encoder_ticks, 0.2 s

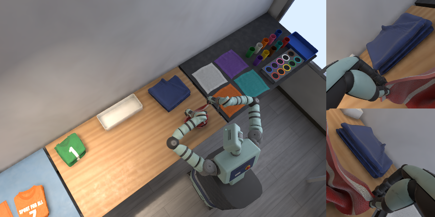R joints 92 63 -44 117 93 -101 84, 589 -115 912, 11 3 -99, 94 32 12, 2, tips 11 27 105, 18 41 105, 4 43 106. L joints 116 57 -69 114 109 -123 137, 578 97 915, 5 1 -100, -96 -28 -5, 0, tips 12 -34 104, 18 -41 105, 3 -42 106. Torso joints 82. Base. Camera 130 711 2662, 31 -24 -92, -51 -86 5
3099,2760,1552,3383,3108,897,3005,2,11,27,105,18,41,105,4,43,106,3371,2698,1258,3340,3286,652,3612,0,12,-34,104,18,-41,105,3,-42,106,82,0,0,2048

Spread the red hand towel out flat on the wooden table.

3159,2761,1543,3369,3154,858,3049,0,18,68,83,14,16,90,4,28,97,3372,2739,1308,3359,3281,671,3517,0,18,-70,82,15,-17,90,4,-29,98,81,0,0,2048
